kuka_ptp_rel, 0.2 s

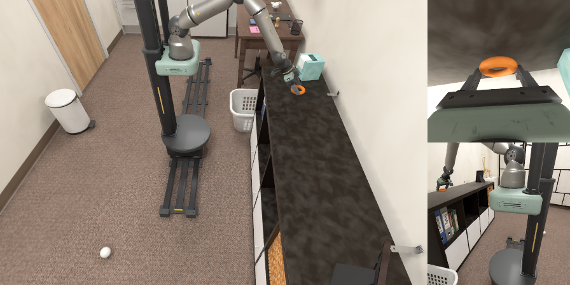R joints 10 54 -8 90 -48 -6 53, 730 -197 829, 62 -18 -76, 27 96 0, 80. Torso joints 525. Base. Camera 293 -1301 1603, -3 65 -76, 100 4 0

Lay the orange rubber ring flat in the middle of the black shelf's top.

PTP_REL {A1 0.06, A2 0.01, A3 0.05, A4 -0.02, A5 -0.03, A6 0.01, A7 -0.01}
GRIP(69.8)
SET_base({forward 0.0, left -34.5, turn_left 0.22})
